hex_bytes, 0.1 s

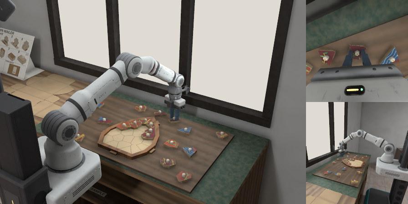R 116 1070 1738, 0 100 0, 69 0 -72, 26. Base. Camera 1849, 0 49 87, 100 0 0

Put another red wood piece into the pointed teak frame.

800800800800800800F13800800800
